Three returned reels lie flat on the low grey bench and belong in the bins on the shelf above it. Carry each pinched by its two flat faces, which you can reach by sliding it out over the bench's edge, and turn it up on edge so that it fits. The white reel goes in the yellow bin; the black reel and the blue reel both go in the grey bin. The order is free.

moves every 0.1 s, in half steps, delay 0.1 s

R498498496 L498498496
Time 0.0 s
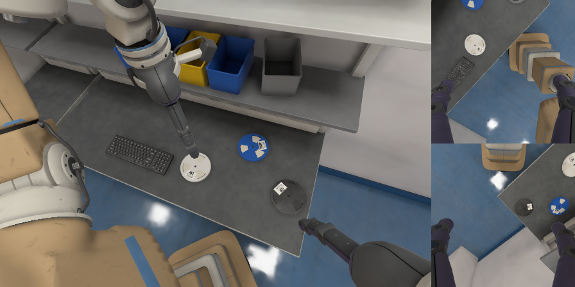C562 R527573240500600500463500593126t500426646i500574647e501507183 L473577306500600500537500407126t500575646i500426647e419507319

R498500496
R499506495e500510504 L498504496e499504495
R499514495e501520503 L499514495e497510489
R499522495e500530504 L499522495e496518486
R498530496e498536503 L500528496e497526489
R498538496e500542504 L499536497e496534491
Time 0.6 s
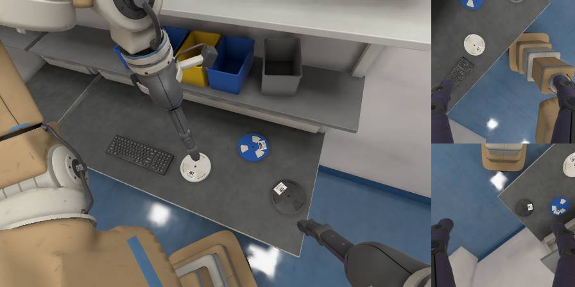C562 R527577240500600500463500593126t500426646i500574647e501512183 L473581306500600500537500407126t500575646i500426647e418510317

R498544496e502546504 L498544496e497538494
R498552496e508548502 L498552496e498542496
R499548495e506546501 L498548496e499540497
R499542495e501544503 L498540496e500538496
R498542496e501546503 L498540496e500540496
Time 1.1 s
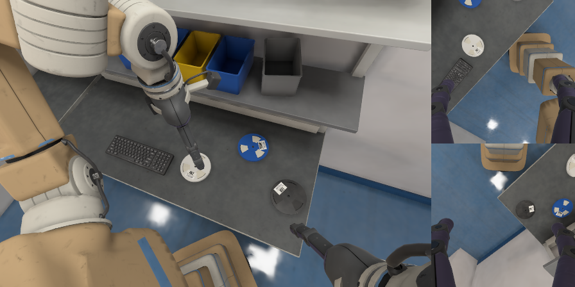C562 R527589240500600500463500593126t500426646i500574647e502523183 L473594306500600500537500407126t500575646i500426647e417520315

R498542496e500546504 L498542496e500540496
R498540496e500546504 L499540497e500540496
R498538496e500544504 L499536497e502538497
R498538496e500544504 L499538495e502540497
R499540495e501544503 L499540495e501540498
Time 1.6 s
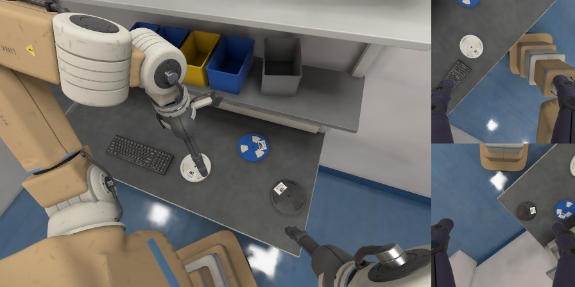C562 R527600240500600500463500593126t500426646i500574647e502532183 L473604306500600500537500407126t500575646i500426647e416528315

R499540495e501544503 L498540496e500540496
R498540496e500544504 L499538497e500540496
R498538496e500546504 L498538496e500540496
R499540497e501544503 L498540496e501540498
R499542497e501544503 L498540496e501540498
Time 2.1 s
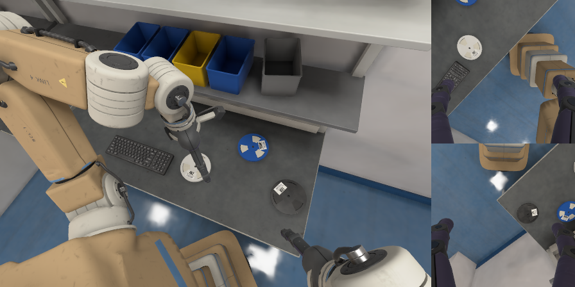C562 R527612240500600500463500593126t500426646i500574647e502545183 L473616306500600500537500407126t500575646i500426647e416541313

R498538496e501544503 L499536497e502540497
R498538496e500544504 L499536497e502540497
R498540496e502544504 L499540497e501540498
R499540495e502544504 L498540496e501540498
R499538495e501544503 L498536496e502540497
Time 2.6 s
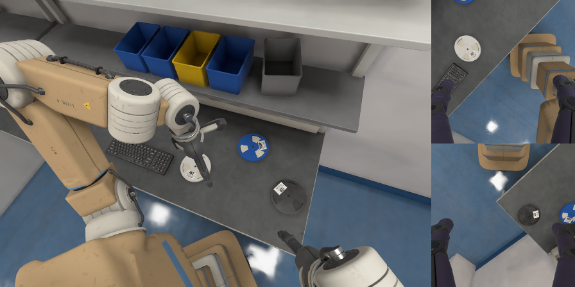C562 R527622240500600500463500593126t500426646i500574647e502554183 L474626306500600500537500407126t500575646i500426647e416549313

R499538497e498544503 L499536495e502540497
R499540497e500544504 L500540496e502542497
R498540496e501544503 L499540497e502542497
R498540496e503544502 L498540499e501540498
R498540496e502544504 L498538496e501540498
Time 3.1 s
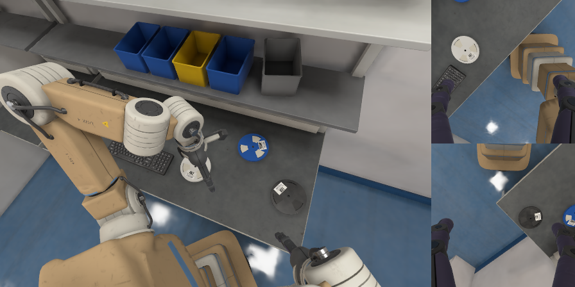C562 R527634240500600500463500593126t500426646i500574647e503567183 L474638306500600500537500407126t500575646i500426647e415562312

R498538496e502544504 L498538496e502540497
R498540496e501544503 L498540496e502542497
R499540497e502544501 L499540497e504540498
R499540497e502544504 L499540497e502540497
R499536497e501542503 L499534497e500538496
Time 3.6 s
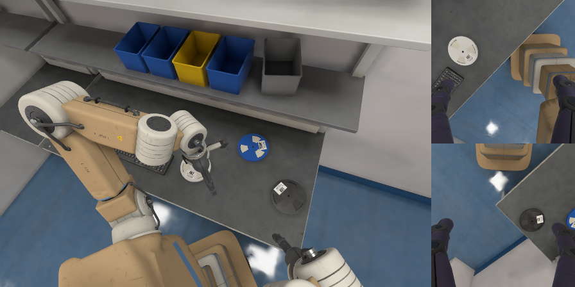C562 R527645240500600500463500593126t500426646i500574647e503578183 L473649306500600500537500407126t500575646i500426647e415572311

R498532496e496542502 L498530496e500540493
R498522496e494536503 L498522496e500534493
R498514496e498524503 L498514496e502522497
Re501512503 Le503508499
hold
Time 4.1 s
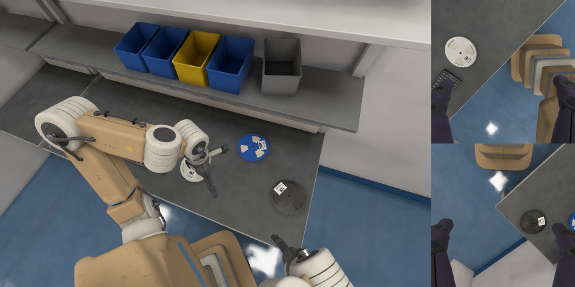C562 R527652240500600500463500593126t500426646i500574647e502585183 L473655306500600500537500407126t500575646i500426647e414579309

hold
hold
L499500497
L503500495497494498500
L511500493492488498500
L517500491486480496500
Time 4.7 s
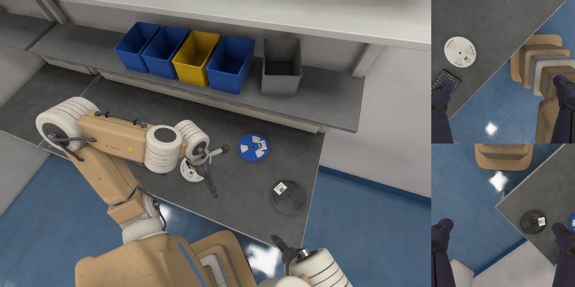C562 R527652240500600500463500593126t500426646i500574647e502585183 L474656305500600499539499408126t500575646i500426647e414580310

L524502491480470495500
L529502489474460494500
L536502491468452495500
L540502491462444498500e510548562
L544502496457436502500e510558566
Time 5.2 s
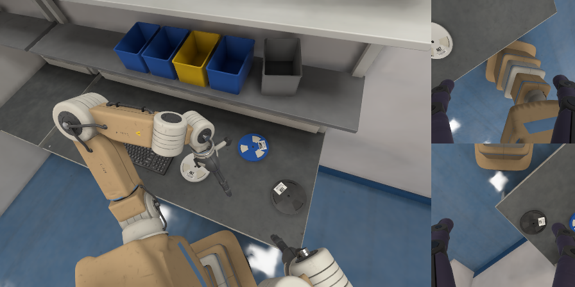C562 R527652240500600500463500593126t500426646i500574647e502585183 L481657303507598480563480425126t500575646i500426647e416585319

L546504501449428507500
L548504510444422513500
L546506520438416519500
L546512532430410528500
L543520546425408537500
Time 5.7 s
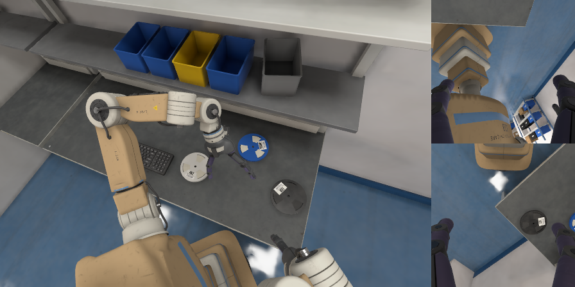C562 R527652240500600500463500593126t500426646i500574647e502585183 L495658306526578444595471504126t500575646i500426647e416609338

L536530561418408545500
L525542573412406550500
L513558584406406556500
L500570591403410559500
L483588597399414561500
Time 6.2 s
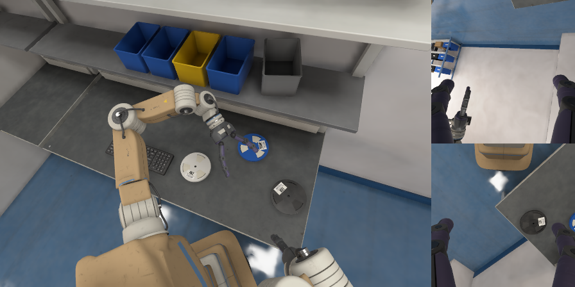C562 R527652240500600500463500593126t500426646i500574647e502585183 L503669324556543429556544570126t500575646i500426647e409638345

L462602596395418561500e447604480
L442618594390418561500e439600466
L424624585392422557500e438588456
L406630572395426552500e438580447
L390634561395428548500e438568440
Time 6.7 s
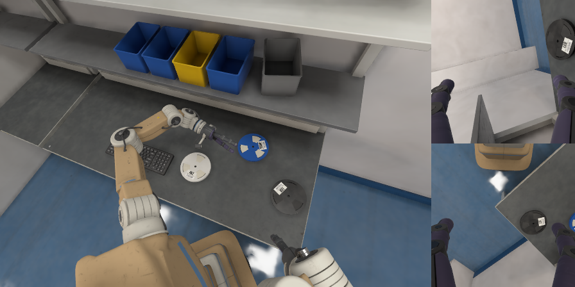C562 R527652240500600500463500593126t500426646i500574647e503585183 L490698350586521453479598504126t500575646i500426647e393663335

L381628544401432542500e442556438
R500498496 L369626530404434536500e445548435
L368612515413438530500e451538437
L372598504423444524500e458528441
L374590493428446520500e460522442
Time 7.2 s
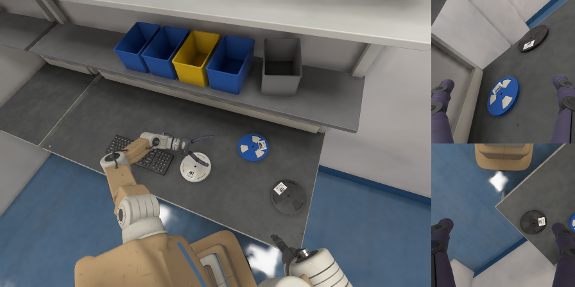C562 R527652240500600500463500593126t500426646i500574647e503585183 L462728360596524486474559424126t500575646i500426647e381673322

L385572486440452516500e466514447
L399558482451458513500e472510453
L416546481460466509500e480506463
L436534483471474506500
L457520486481484505500
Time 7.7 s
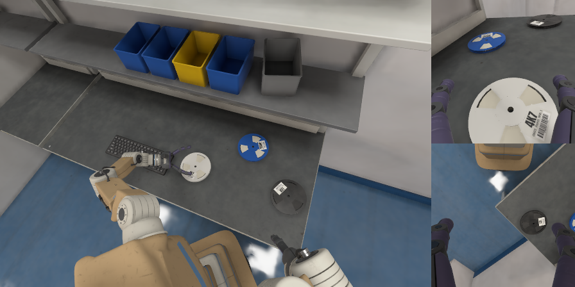C562 R527652240500600500463500593126t500426646i500574647e503585183 L433747358593536510507509401126t500575646i500426647e372677308

L477508491491492504500
hold
hold
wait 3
L499494497
L499492497
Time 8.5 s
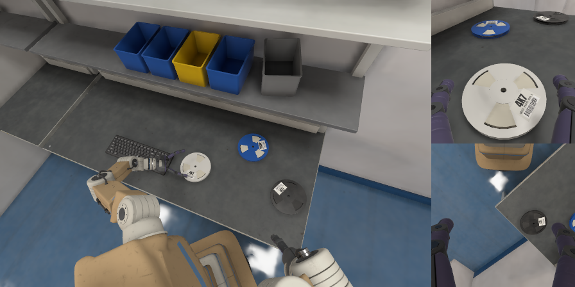C562 R527652240500600500463500593126t500426646i500574647e503585183 L427751356591539513514500401126t500575646i500426647e371677305

hold
hold
L504498498500498500500
L523510500499496502500
L542522504499494506500
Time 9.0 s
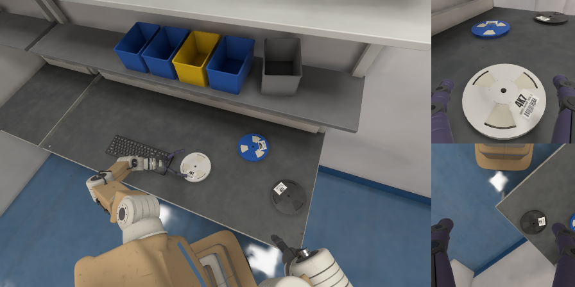C562 R527652240500600500463500593126t500426646i500574647e503585183 L427750356591539514515500401126t500575646i500426647e370677305

L548534505499494509500
L545542506499494509500
L535550504499494506500
L522556502500496504500
L512550500
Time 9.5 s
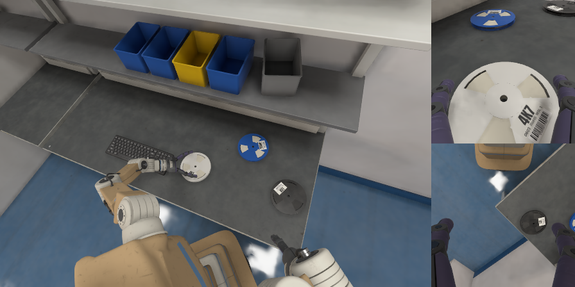C562 R527652240500600500463500593126t500426646i500574647e503585183 L439762358588544518520500402126t500575646i500426647e378686306

L505540499
L502522497
L501506491
L505506480
L508506470
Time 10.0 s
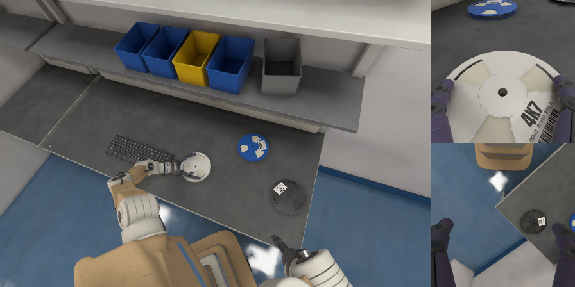C562 R527652240500600500463500593126t500426646i500574647e503585183 L440769358588544518520500402126t500574646i500424646e382690307

L513506459502498501500i500503501
L515506446501498498500
L522506432501498498500i500505502
L526506425503498499500i500507503
L529506415503498499500
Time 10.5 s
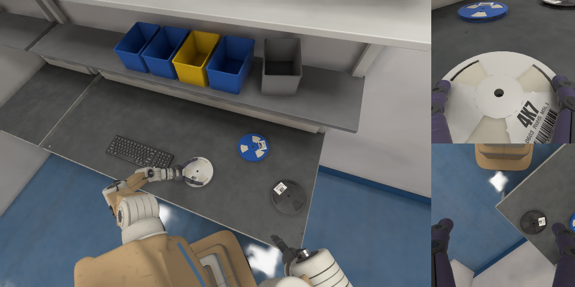C562 R527652240500600500463500593126t500426646i500574647e503585183 L445769346588542519522499402126t500574646i500422645e377691295

L532506410502498497500i500508504e486508434
L535506405502498497500t500501500i500508503
L535506405502498497500
L536506403502498497500i500509503
L538506404501498498500
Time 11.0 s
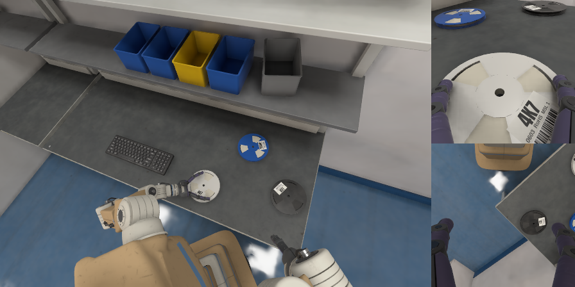C562 R527652240500600500463500593126t500426646i500574647e502585183 L454769324590538522524500403126t500575646i500425646e375694278

L537506406501498498500
L536506407501498498500
L532506414501498498500i500508503
L529506424501498498500
L524506431501498498500
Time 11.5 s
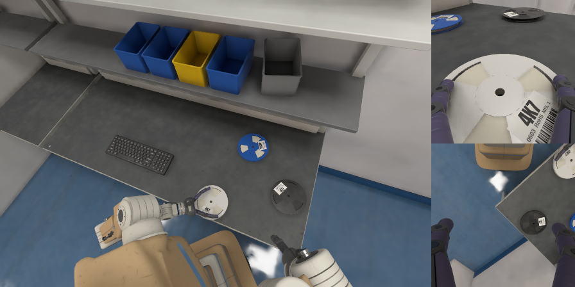C562 R527652240500600500463500593126t500426646i500574647e502585183 L463769305590535524526500403126t500575646i500426646e377695266

L522506439
L516506449500500500500
L514502457
L505488473t500499499
L496474484502500501500t500494500i500509501
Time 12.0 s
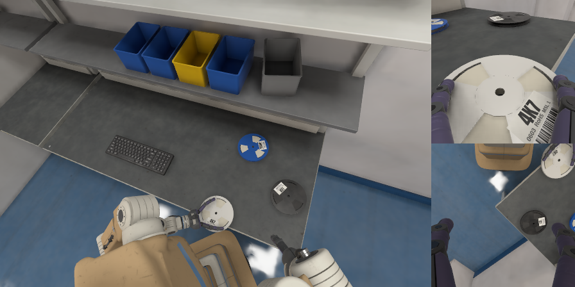C562 R527652240500600500463500593126t500426646i500574647e502585184 L470769290591533525527500404126t500575646i500427647e380695256

L482470475508498498500t500488500i500510499
L472480458516498496500t500488500i500507498
L466492440526498495500t500490500i500507499
L464504435535498493500t500493500i500509499
L467510439537498492500t500494500i500510500
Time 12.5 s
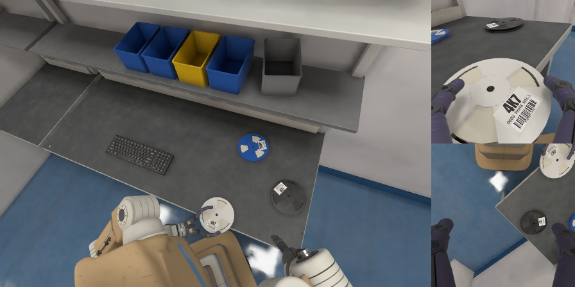C562 R527652240500600500463500593126t500426646i500574647e502585183 L464765281591527531528512405101t500559646i500442647e379691249

L468512451539500493500t500494500i500511500
L468512463538500495500t500493500i500512500
L468514472537500496500t500493500i500511500
L472514481538500499500t500493500i500511500
L476512486538502499500t500493500i500512500
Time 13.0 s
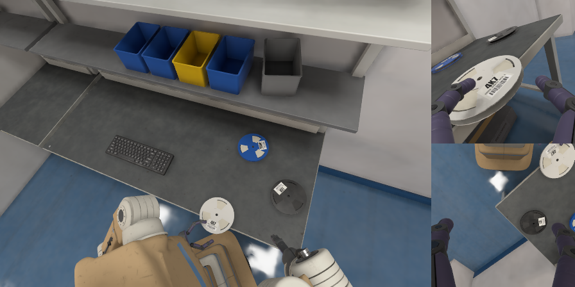C562 R527652240500600500463500593126t500426646i500574647e502585184 L455768270592511538530542415074t500549646i500458647e385697249

L478508490538504502500t500492500i500512500
L481506493537504503500t500492500i500512500
L481504496537504503500t500489500i500506500
L485504498536504505500t500488500i500506500
L488502500535506507500t500488500
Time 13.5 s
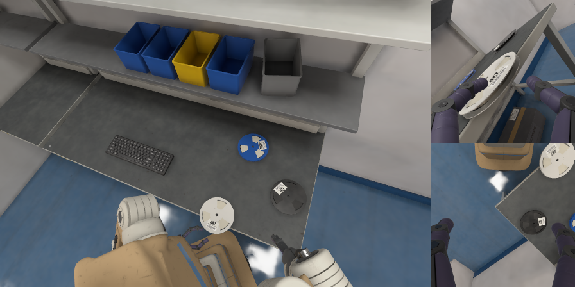C562 R527652240500600500463500593126t500426646i500574647e502585183 L450770269593500537526569433045t500535646i500473647e393703253

L492500502536506510500t500495499i500510498
L492498505538508511500t500484495i500527490
L494498503535506511500t500495499i500506498
L495498504533506510500t500499501i500492502
L498498503533506510500
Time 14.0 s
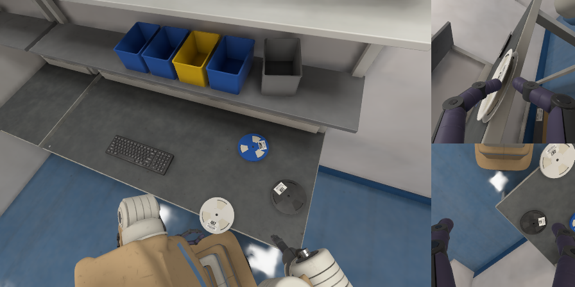C562 R527652240500600500463500593126t500426646i500574647e502585183 L448771269595498531516589458013t500520644i500490643e393705256

L500500504536508510500
L501502505538508511500
L502504508535508511500t500501500
L506504510533506510500
L516504516527506509500
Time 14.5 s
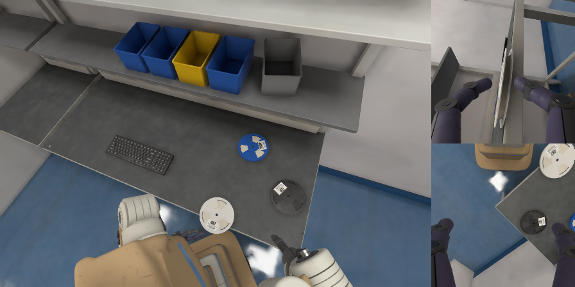C562 R527652240500600500463500593126t500426646i500574647e502585183 L448772271597499523504599488029t500523646i500478646e394706260

L530504520519504507500
L543500518511502504500
L548498512
L545498506
L537498503
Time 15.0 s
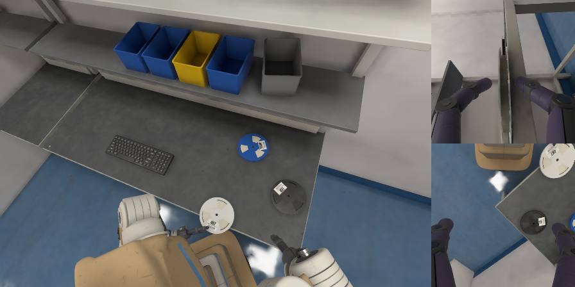C562 R527652240500600500463500593126t500426646i500574647e502585183 L457773275598500521500600500029t500524646i500478646e394706263

L521498501
hold
L501498498
hold
Lt500496500i500504500
hold
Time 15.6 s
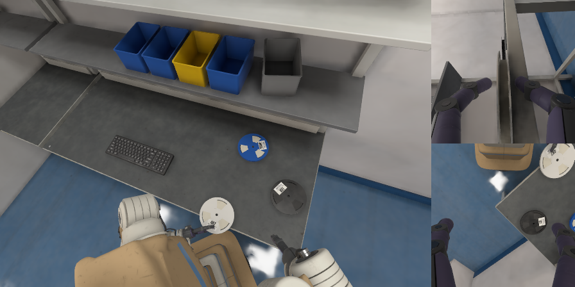C562 R527652240500600500463500593126t500426646i500574647e502585183 L462773276598500521500600500029t500524646i500478646e395707263

Lt500496500i500504500
Lt500496500i500504500
Lt500496500i500504500
Lt500496500i500504500
Lt500496500i500504500
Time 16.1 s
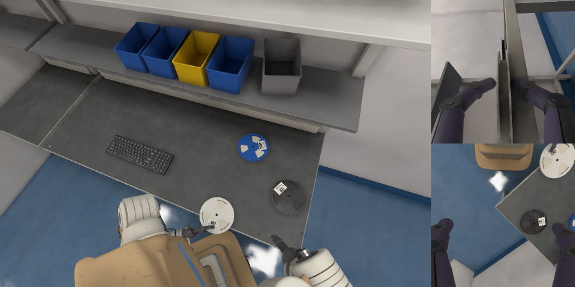C562 R527652240500600500463500593126t500426646i500574647e502585183 L462773276598500521500600500016t500517646i500484646e395707263

Lt500496500i500504500
Lt500501500i500504500
Lt500499500i500501500
Lt500488495i500516493
Lt500476488i500531482
L498494499t500470482i500539472
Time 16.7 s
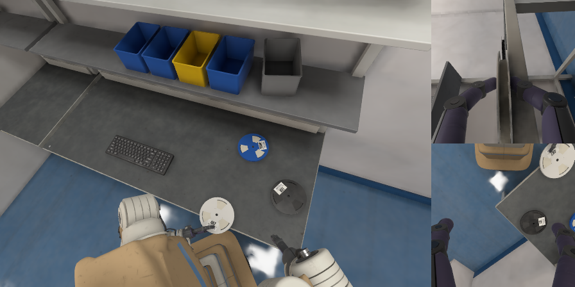C562 R527652240500600500463500593126t500426646i500574647e502585183 L462773276598500521500600500009t500514646i500488646e395707263

L501476503i500539473
L501456505t500472484
L503438511
L508424518502500497500
L515416525504498493500e454466535
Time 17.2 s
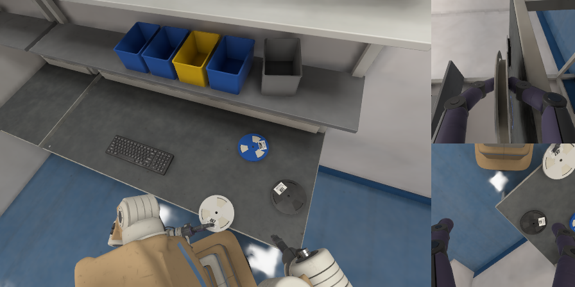C562 R527652240500600500463500593126t500426646i500574647e502585183 L463762279598500521500600500007t500512645i500488645e382700267

L522414534507494488500e470476531
L527416541510490483500
L530414548509490480500
L528408551508490479500
L525404552507490481500
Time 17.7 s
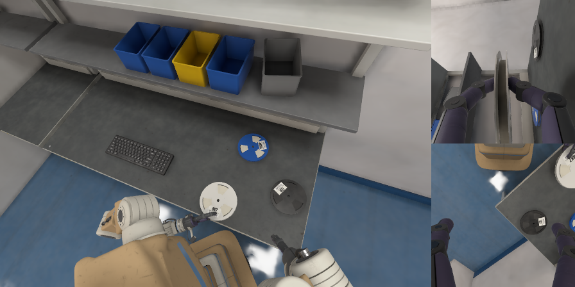C562 R527652240500600500463500593126t500426646i500574647e503585183 L470742289596488526511599506007t500512645i500488645e377695273

L522402553505488480500
L521402552504488481500
L521402552502488480500
L520402553502488480500
L517404554502488480500
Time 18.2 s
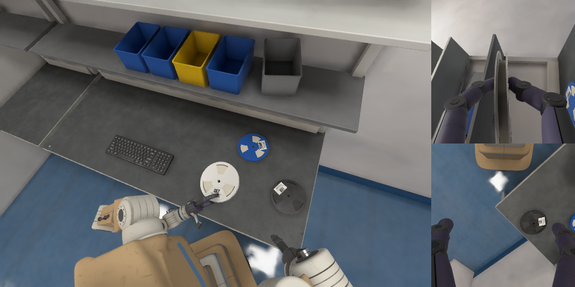C562 R527652240500600500463500593126t500426646i500574647e503585183 L475717304589472535526596510007t500512645i500488645e373692278

L517404559501488479500
L516406560497488477500
L513408561496488475500
L512408563497488473500
L511410564497486473500e528526519
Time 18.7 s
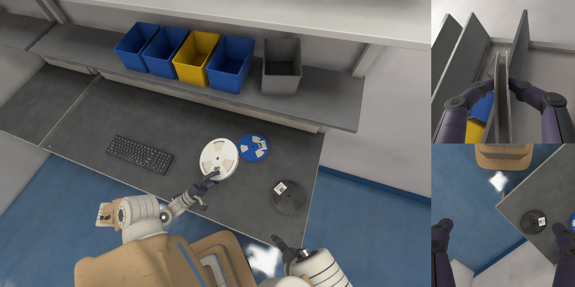C562 R527652240500600500463500593126t500426646i500574647e503585183 L480690322576454546546588513007t500512645i500488645e376694282

L512412567496486472500
L512410570493486468500
L513412568491486467500
L513410565493484465500
L513412561491484464500
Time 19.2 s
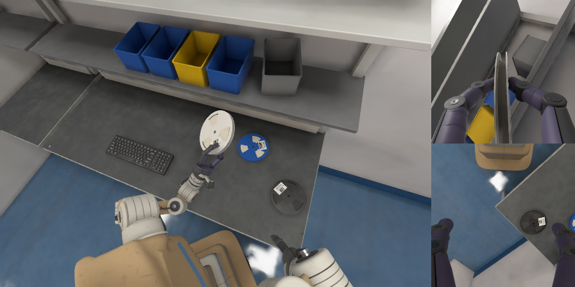C562 R527652240500600500463500593126t500426646i500574647e502585183 L483667341554439558567573515007t500512645i500488645e390704287

L515416558490486466500
L513416552488486465500
L513418545488486465500
L511416537485486466500
L512418530484488468500
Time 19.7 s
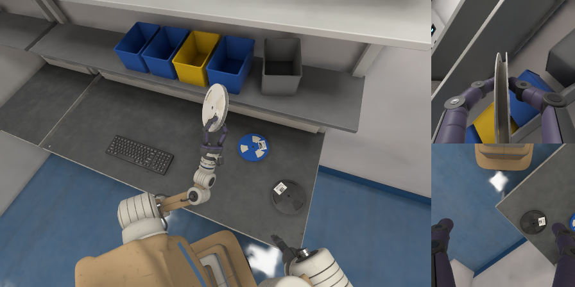C562 R527652240500600500463500593126t500426646i500574647e502585183 L485648354528433569583553518007t500512645i500488645e412712290

L509416524483488467500
L507420516483490467500e640484506
L503418506483490467500
L500418500481492470500
L497418498478494471500
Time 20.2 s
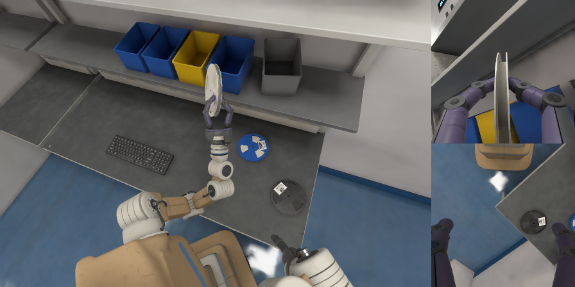C562 R527652240500600500463500593126t500426646i500574647e502585183 L486628360501441581594529520007t500512645i500488645e448711291

L494418499476496470500
L490416501476496470500
L483418502475498471500
L476424505474502473500
L471430506473506475500
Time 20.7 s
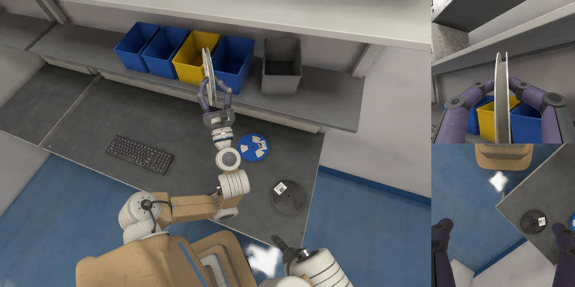C562 R527652240500600500463500593126t500426646i500574647e502585183 L483606362485465593598506518007t500512645i500488645e488681285

L479454504483504485500
hold
L497494498
L498496496
L497494501
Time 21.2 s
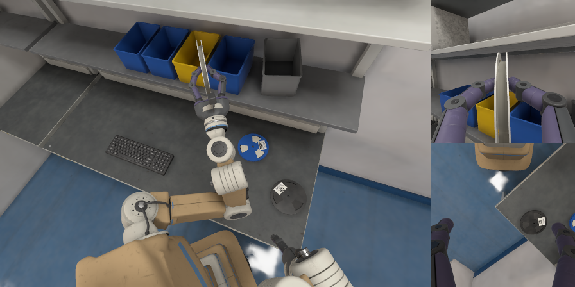C562 R527652240500600500463500593126t500426646i500574647e502585183 L480601363484474595599501516007t500512645i500488645e494670284

L494492522500502500500
L489490549
L485490565499502502500
L485490572498504503500
L484490574498506503500
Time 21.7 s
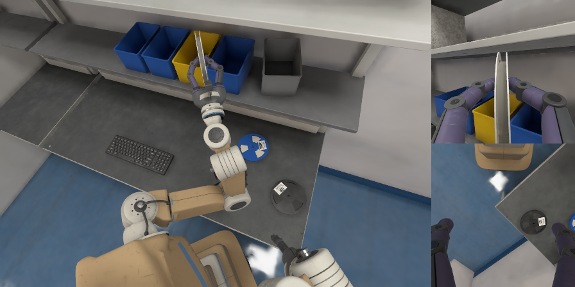C562 R527652240500600500463500593126t500426646i500574647e502585183 L478600376486475596599502515007t500512645i500488645e493667294

L484492574496510502500
L482492578496512502500e477490567
L481492584496514502500e469492572
L481496584497516501500
L480498581497522501500
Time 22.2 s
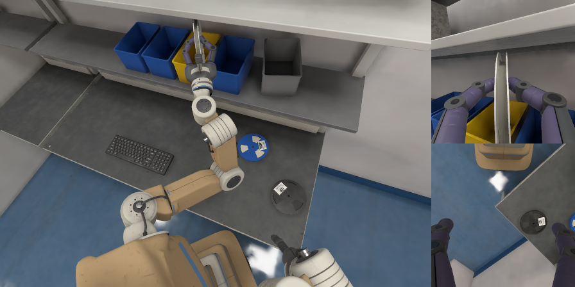C562 R527652240500600500463500593126t500426646i500574647e502585183 L474599398497479598600504504007t500512645i500488645e487664311

L481504575497524501500
L483512571497526501500
L491528559496522500500
L495540548495518501500
L500546539492514502500
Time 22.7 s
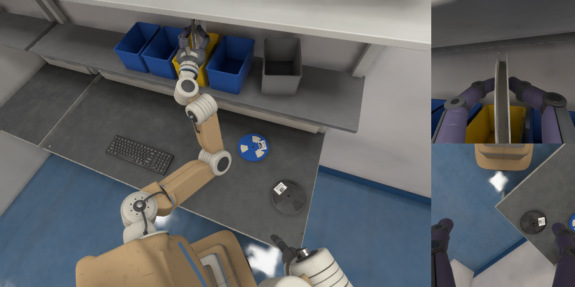C562 R527652240500600500463500593126t500426646i500574647e502585183 L472606416515483597599504485007t500512645i500488645e478667322

L503544534489510503500
L503544527488506505500
L503544518486504504500
L501542510489500503500
L501538503492500502500
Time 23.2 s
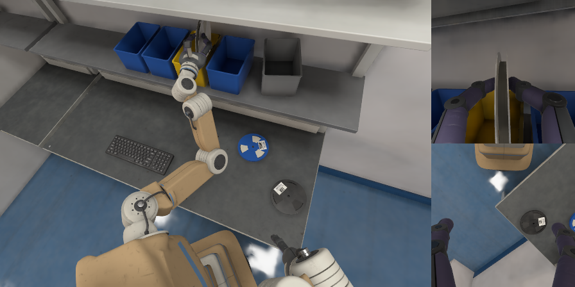C562 R527652240500600500463500593126t500426646i500574647e502585183 L473619424521494598598505480007t500512645i500488645e475669323

L500534500493500500500
L498528499495500501500
L499526497495500501500
L498520496
L498508496
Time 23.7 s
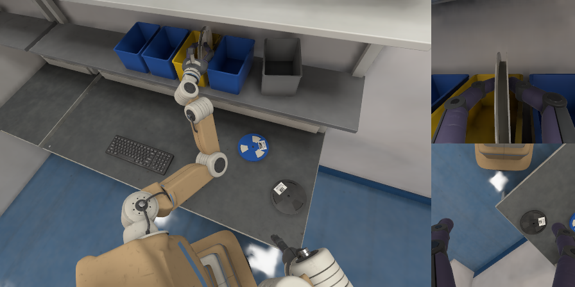C562 R527652240500600500463500593126t500426646i500574647e502585183 L473628424521500598598505479007t500512645i500488645e475673321

hold
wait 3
L499496495
hold
hold
hold
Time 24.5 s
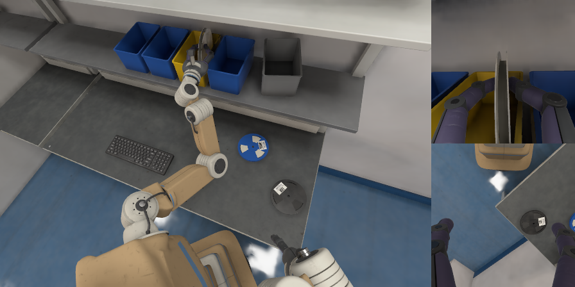C562 R527652240500600500463500593126t500426646i500574647e502585183 L473628424521500598598505479007t500512645i500488646e475673320

Lt500486494i500522489
Lt500501500i500501500
Lt500502500i500498500
Lt500504500i500496500
Lt500505500i500494500
Lt500505500i500494500
hold
